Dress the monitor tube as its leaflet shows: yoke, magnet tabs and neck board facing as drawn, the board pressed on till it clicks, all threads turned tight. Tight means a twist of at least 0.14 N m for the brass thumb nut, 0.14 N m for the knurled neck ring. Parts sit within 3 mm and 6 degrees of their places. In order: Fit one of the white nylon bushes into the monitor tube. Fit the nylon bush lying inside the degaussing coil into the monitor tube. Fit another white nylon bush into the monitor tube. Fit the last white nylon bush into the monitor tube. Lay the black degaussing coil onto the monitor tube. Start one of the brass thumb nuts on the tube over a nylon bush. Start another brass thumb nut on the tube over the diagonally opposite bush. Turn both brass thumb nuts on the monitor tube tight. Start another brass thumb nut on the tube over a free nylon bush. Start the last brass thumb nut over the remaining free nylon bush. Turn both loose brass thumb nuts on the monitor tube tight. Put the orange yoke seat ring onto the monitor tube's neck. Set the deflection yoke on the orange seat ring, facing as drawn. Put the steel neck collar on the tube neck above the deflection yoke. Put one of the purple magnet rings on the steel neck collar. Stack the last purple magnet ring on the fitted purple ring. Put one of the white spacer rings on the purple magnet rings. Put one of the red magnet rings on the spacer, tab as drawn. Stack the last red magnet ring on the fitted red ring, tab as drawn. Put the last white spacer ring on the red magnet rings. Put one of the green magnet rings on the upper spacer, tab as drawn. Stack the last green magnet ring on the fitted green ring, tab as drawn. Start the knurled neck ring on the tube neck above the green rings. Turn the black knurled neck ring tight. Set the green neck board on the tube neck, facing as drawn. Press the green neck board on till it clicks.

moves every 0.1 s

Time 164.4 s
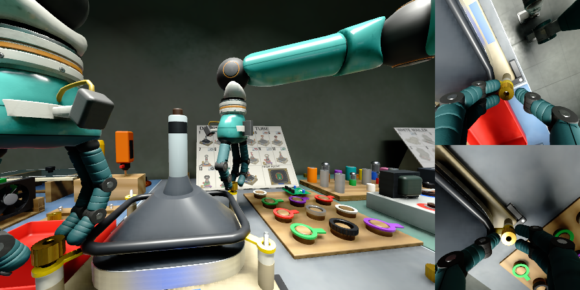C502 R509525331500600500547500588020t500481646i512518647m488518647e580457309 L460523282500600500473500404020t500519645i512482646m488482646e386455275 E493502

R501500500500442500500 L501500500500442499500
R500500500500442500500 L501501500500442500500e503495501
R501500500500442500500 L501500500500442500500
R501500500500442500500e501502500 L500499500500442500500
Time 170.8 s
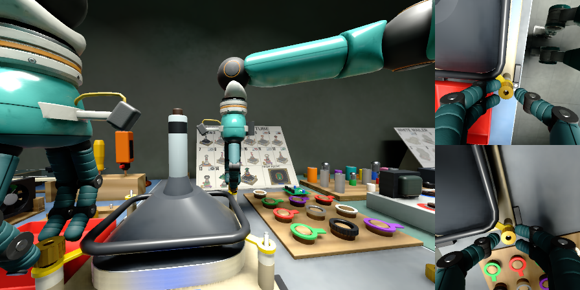C502 R510524331500600500496500600021t500481645i512518646m488518647e580459309 L459523281500600500527500404019t500519645i512483646m488482646e386454274 E493502

R501500500499441500500 L501500500500442500500
R501500501500442500500e501502500 L501500500500442500500
R501500501500442500500 L501500501500442499500
R501500501500442500500 L500500501500442499500t500501500e501494498
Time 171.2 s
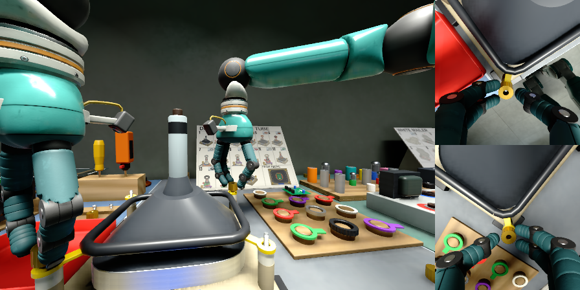C502 R510524331500600500421501561021t500480645i512518646m488518647e581461309 L460523282500600500591500458020t500519645i512482646m488482646e387453274 E493502

R500500500500442500500 L500500501500442500500
R500500501500442500500 L500499501500442500500
R500500501500442500500e499502501 L500500501500442500500e500494499
R500500501500442500500 L499500501500442500500
